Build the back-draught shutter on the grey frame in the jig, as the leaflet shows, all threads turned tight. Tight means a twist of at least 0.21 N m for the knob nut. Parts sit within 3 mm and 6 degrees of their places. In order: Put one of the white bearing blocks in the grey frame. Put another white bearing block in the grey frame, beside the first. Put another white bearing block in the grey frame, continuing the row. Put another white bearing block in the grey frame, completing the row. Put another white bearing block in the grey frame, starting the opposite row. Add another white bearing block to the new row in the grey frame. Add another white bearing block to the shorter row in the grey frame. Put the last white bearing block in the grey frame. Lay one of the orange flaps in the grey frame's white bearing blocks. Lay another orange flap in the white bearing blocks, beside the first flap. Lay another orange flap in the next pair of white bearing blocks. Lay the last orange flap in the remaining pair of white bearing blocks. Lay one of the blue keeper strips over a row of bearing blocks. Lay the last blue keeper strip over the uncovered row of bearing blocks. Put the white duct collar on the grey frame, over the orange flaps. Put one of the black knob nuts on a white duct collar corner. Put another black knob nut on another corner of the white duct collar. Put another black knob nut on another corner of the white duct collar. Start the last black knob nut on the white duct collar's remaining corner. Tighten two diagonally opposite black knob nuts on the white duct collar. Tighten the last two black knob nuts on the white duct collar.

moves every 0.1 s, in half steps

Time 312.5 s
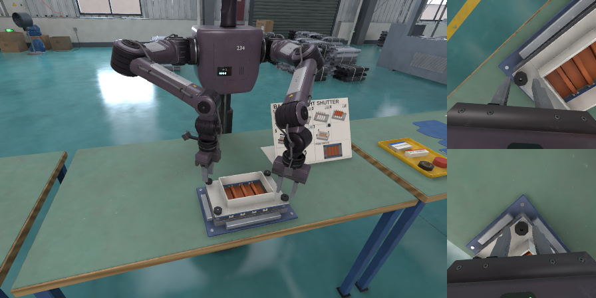C533 R488639415500600500534500594038e425539437 L556640396500600500413500549038e574541464

hold
hold
R504498501 L503498505
hold
hold
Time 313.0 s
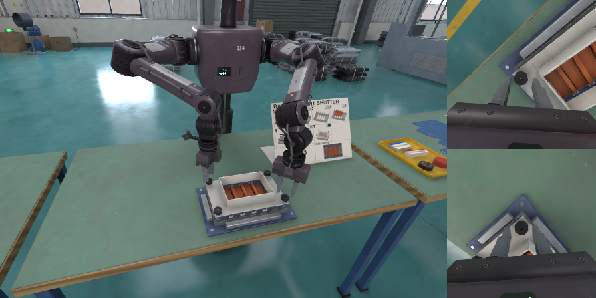C533 R488639415500600500535500594038e425539437 L557639396500600500413500549038e574541465

hold
R500502503500494500500 L500502506500494500500
R502504501500486500500 L500504506500486500500
R503508503500476500500 L503508505500476500500
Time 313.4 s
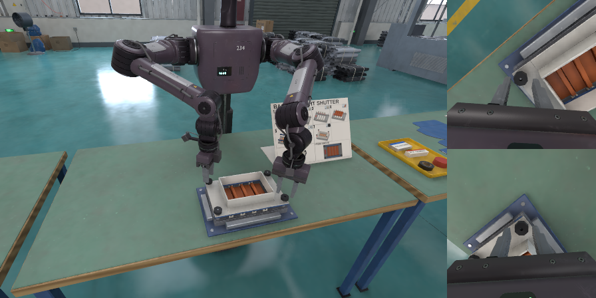C533 R489640415500600500527500596038e426539437 L556640396500600500410500543038e574542464

R504512501500468500500 L503512505500468500500
R502518501500466500500e515500495 L503518505500466500500
R502522501498466499500 L502522504500466500500
R502516501498474499500 L500518503500474500500
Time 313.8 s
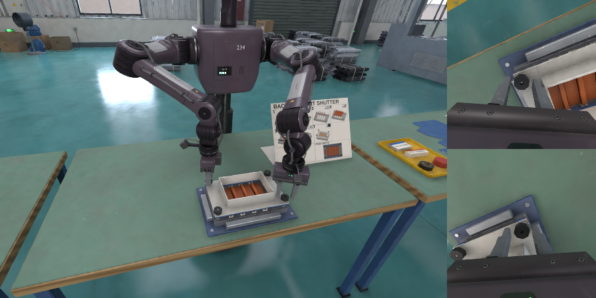C533 R489645415500600500502500600038e427539436 L557645396500600501402500519038e574546464

R500512503500478500500 L500512506500478500500
R500504503500456500500 L500504506498456499500
R502500504500428500500 L503500505498428499500
R502498504500408500500e515478497 L503498505499408502500
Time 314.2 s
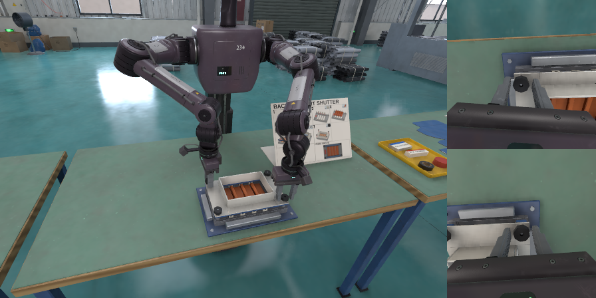C533 R489646415500600500461500592038e428538436 L557646396500600500403500477038e573549464

R500498503500396500500 L502500507499396502500
R502496501500392500500e510490498 L502498504500392500500
R502498501498390499500 L500498506500392500500
R499500502498390499500e504502498 L499498507500392500500e489514498
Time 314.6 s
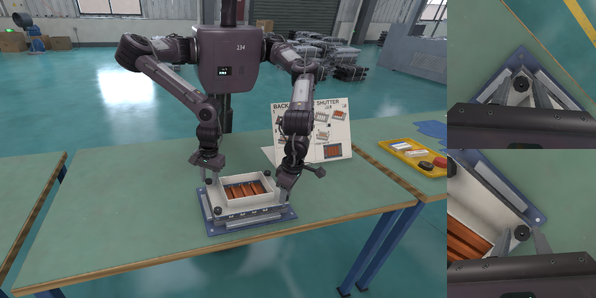C533 R489646415500600500406500534038e430534436 L557646396500600500451500413038e574553465

R500498503500392500500 L500500506500390500500e486504498
R500498503500392500500e504504498 L500498506500390500500
R502498501498390499500 L500496506500394500500e487500500
R500498503498392499500e507504498 L502498507500402500500
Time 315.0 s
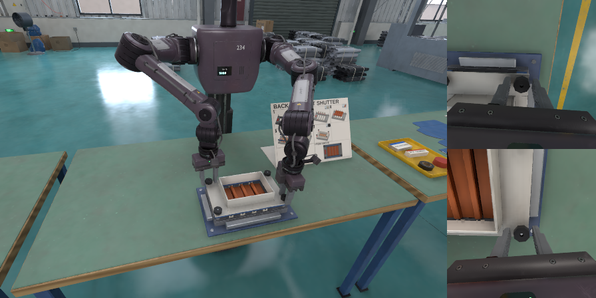C533 R489646415501600500412501453038e431534436 L557646396500600500530500404038e574554465

R500496503499394502500 L500496506500418500500e489502501
R499500502499402502500e501508498 L502500507500450500500
R502498501500416500500
R500498503500450500500 L500498506
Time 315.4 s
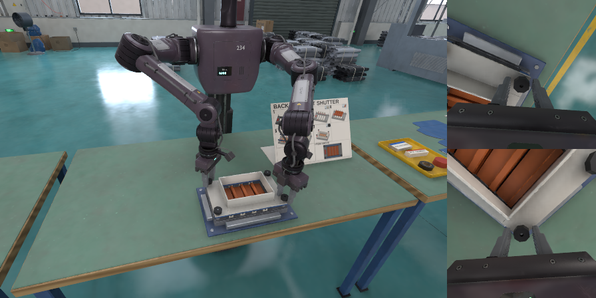C533 R489646415500600500461500408038e431534436 L557646396500600500557500418038e574554465

hold
R500498503500498500500
hold
R500500503500500500462 L500498506500500500462
hold
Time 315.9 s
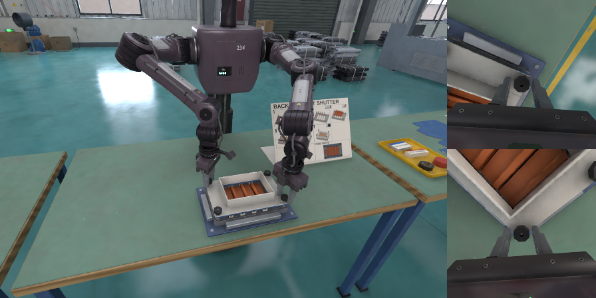C533 R489646415500600500464500407038e431534436 L557646396500600500557500418038e574554465

hold
hold
hold
hold
R500498503500504500500 L502498507500502500500
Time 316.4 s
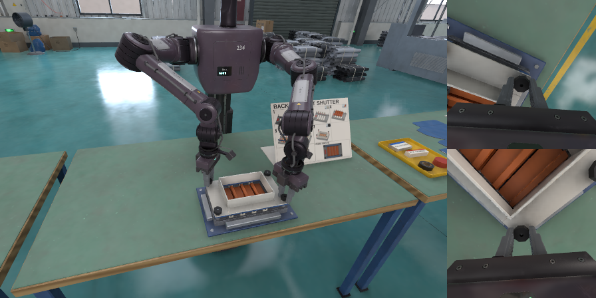C533 R489646415500600500463500407026e431534436 L557646396500600500557500418026e574554465

R500498503500514500500 L502498507500514500500
R500498503500530500500 L500500506500530500500
R500500503500556500500 L500500506500550500500
R500500503500580500500 L500500506500568500500
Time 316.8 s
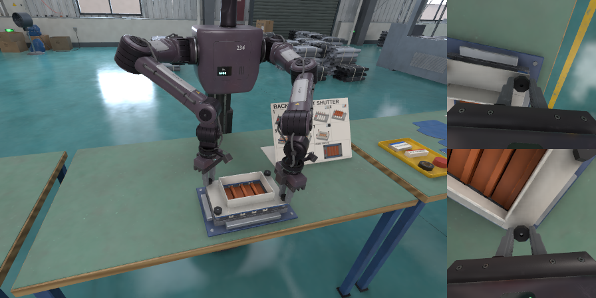C533 R489646415500600500435500424026e430536436 L557646396500600500531500405026e574553465

R500500503500596500500 L500500506500588500500
R500500503500606500500 L500500506500602500500
R502500504500608500500 L502500504500608500500e487480497
R502500504500608500500 L502500504500608500500
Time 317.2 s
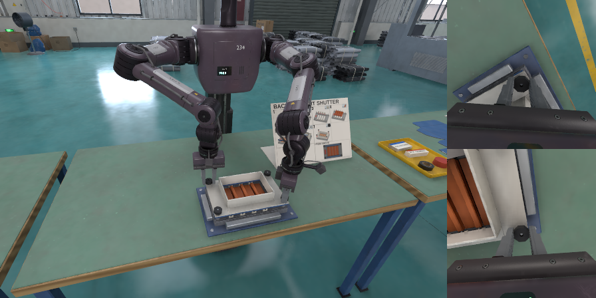C533 R489646415500600500400500493026e427541436 L557646396500600500455500411026e574549464

R502500504500610500500 L502500504500608500500
R502500504500610500500e499520502 L502500504500610500500e490500497
R502500504500608500500 L502500504500610500500e491510498
R503500503500608500500 L502500504500608500500
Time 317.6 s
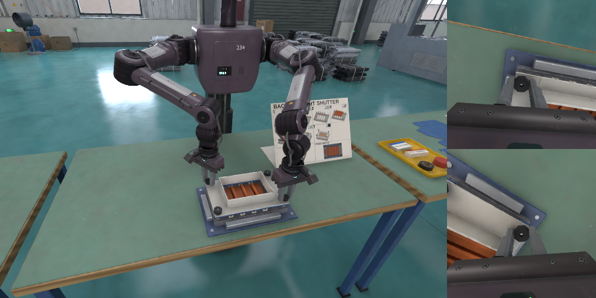C533 R489646415500600500428500569026e425546437 L557646396500600500404500473026e573546464

R503500503500610500500 L502500504500608500500e490504497
R503500503500610500500 L502500504500608500500e492512501
R503500503500608500500 L500500506500608500500e491512498
R503500503500608500500 L500500506500608500500e491510498
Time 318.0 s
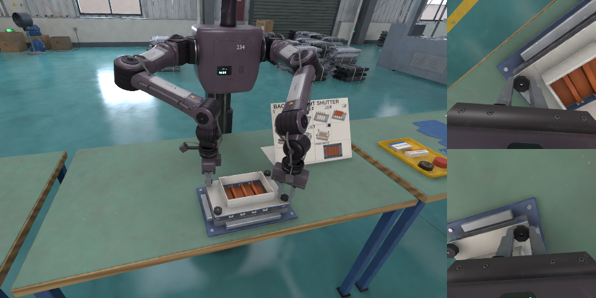C533 R489646415500600500503500600026e424550438 L557646396500600500415500553026e574546464

R503500503500610500500 L500500506500610500500e491506498
R503500503500610500500e504504498 L500500506500610500500e490502499
R503500503501608498500 L500500506500608500500e490506497
R503500503500606500500e503508500 L500500506500606500500
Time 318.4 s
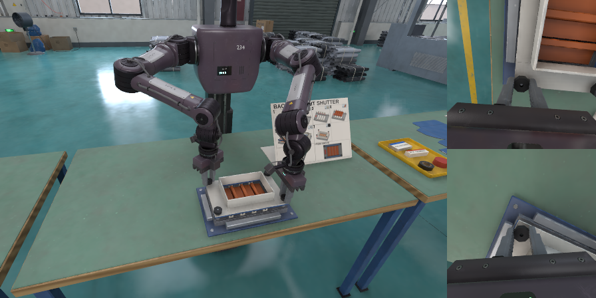C533 R489646415500600500576500565026e423552438 L557646396499600500482500598026e573546464

R503500503500602500500e508498497 L500500506500596500500
R502500501501590498500 L500500506500578500500
R502500501500554500500 L500500506498546499500
R502500501500518500500
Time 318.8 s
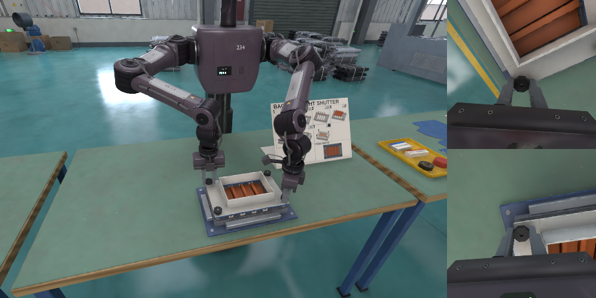C533 R489646415500600500598500518026e423553438 L557646396500600500529500596026e572542464

hold
hold
R502500501500500500512 L500500506500498500512
hold
hold
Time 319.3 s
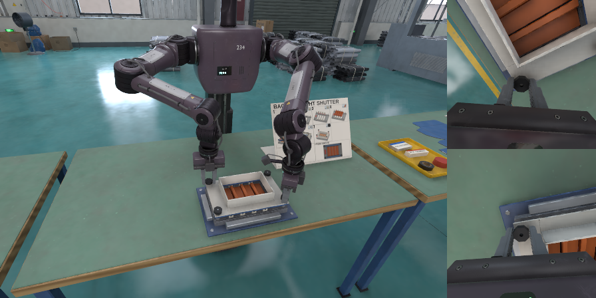C533 R489646415500600500599500517036e423553438 L557646396500600500529500596026e572542464

hold
R500498503500498500500
hold
R500498503500484500500e505490497 L502496504500486500500
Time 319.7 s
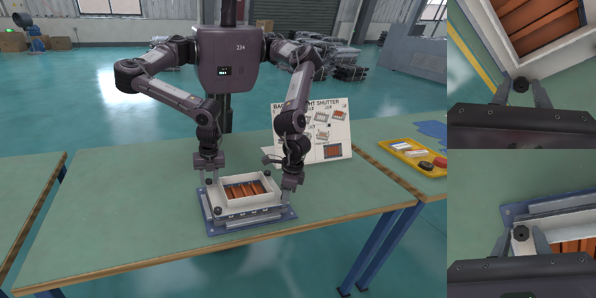C533 R489646415500600500598500519038e423553438 L557646396500600500527500596038e573542464

R500498503500460500500 L502496504500460500500
R503498503498432499500 L502500504500430500500
R503498503500408500500 L502500504500408500500
R500498503500396500500e514478493 L502498504500396500500
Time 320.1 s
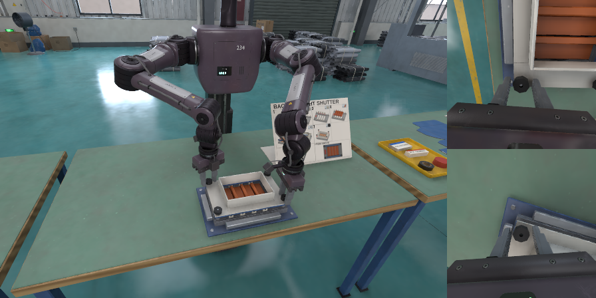C533 R489646415500600500572500569038e424550438 L557646396500600500470500596038e573546464

R502498501500392500500 L502498504500392500500
R500498503500390500500 L502498504500390500500
R500498503498390499500 L500500506500392500500
R500498503498390499500 L502500507500392500500
